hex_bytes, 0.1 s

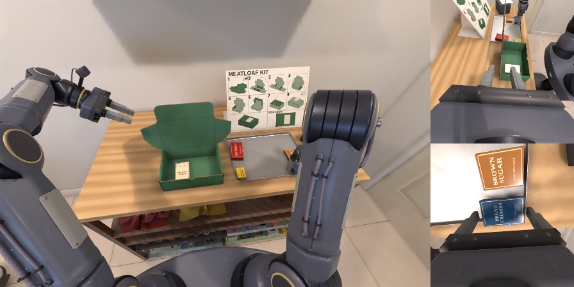R 365 594 417, 0 100 0, 99 0 12, 107. L -292 362 462, 82 57 10, 14 -2 -99, 35. Base. Head -8 47. Camera 623, 0 73 68, 100 0 0

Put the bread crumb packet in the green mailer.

8008008008027F78070E0800800800800800800AED800800800800800
